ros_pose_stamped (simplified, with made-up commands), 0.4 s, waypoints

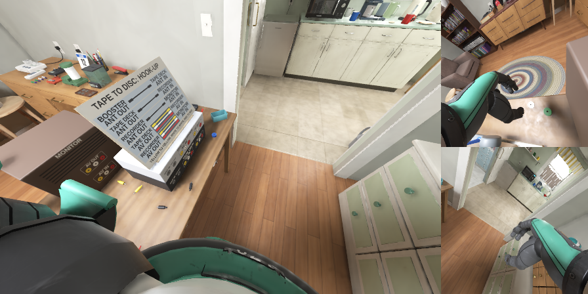R 314 -398 544, 14 0 -99, 99 0 14, 44, tips 16 17 125, 24 76 125, 6 76 125, -10 40 66, -21 39 59. L -38 820 186, 6 2 -100, 38 -92 1, 42, tips 15 -18 124, 23 -75 125, 6 -76 125, -10 -40 66, -22 -39 60. Base. Head 20 48. Camera 94 27 642, 59 23 -77, 34 -94 -2
right_pose: {position: {x: 0.3141, y: -0.3979, z: 0.5442}, orientation: {x: 0.704, y: 0.707, z: 0.048, w: 0.051}}
right_gripper: {position: 0.0436}
right_thumb: {thumb_x: 0.0155, thumb_y: 0.0175, thumb_z: 0.1245}
right_index: {index_x: 0.0242, index_y: 0.0762, index_z: 0.1252}
right_middle: {middle_x: 0.0065, middle_y: 0.0760, middle_z: 0.1247}
right_ring: {ring_x: -0.0102, ring_y: 0.0404, ring_z: 0.0661}
right_little: {little_x: -0.0211, little_y: 0.0391, little_z: 0.0593}
left_pose: {position: {x: -0.0378, y: 0.8202, z: 0.1856}, orientation: {x: -0.980, y: -0.195, z: -0.033, w: 0.003}}
left_gripper: {position: 0.0422}
left_thumb: {thumb_x: 0.0152, thumb_y: -0.0183, thumb_z: 0.1239}
left_index: {index_x: 0.0233, index_y: -0.0753, index_z: 0.1252}
left_middle: {middle_x: 0.0064, middle_y: -0.0757, middle_z: 0.1250}
left_ring: {ring_x: -0.0099, ring_y: -0.0402, ring_z: 0.0661}
left_little: {little_x: -0.0216, little_y: -0.0392, little_z: 0.0596}
base: {forward: 0.0000, left: 0.0000, turn_left: 0.000}
head: {pan: 0.349, tilt: 0.838}

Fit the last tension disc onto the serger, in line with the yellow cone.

right_pose: {position: {x: 0.3142, y: -0.3977, z: 0.5444}, orientation: {x: 0.704, y: 0.707, z: 0.048, w: 0.051}}
right_gripper: {position: 0.0440}
right_thumb: {thumb_x: 0.0155, thumb_y: 0.0173, thumb_z: 0.1245}
right_index: {index_x: 0.0242, index_y: 0.0763, index_z: 0.1252}
right_middle: {middle_x: 0.0064, middle_y: 0.0755, middle_z: 0.1247}
right_ring: {ring_x: -0.0103, ring_y: 0.0405, ring_z: 0.0654}
right_little: {little_x: -0.0206, little_y: 0.0389, little_z: 0.0591}
left_pose: {position: {x: -0.0619, y: 0.8349, z: 0.1309}, orientation: {x: -0.962, y: -0.269, z: -0.037, w: 0.008}}
left_gripper: {position: 0.0424}
left_thumb: {thumb_x: 0.0153, thumb_y: -0.0181, thumb_z: 0.1239}
left_ring: {ring_x: -0.0099, ring_y: -0.0403, ring_z: 0.0664}
left_little: {little_x: -0.0216, little_y: -0.0391, little_z: 0.0600}
base: {forward: -0.0001, left: 0.0000, turn_left: 0.000}
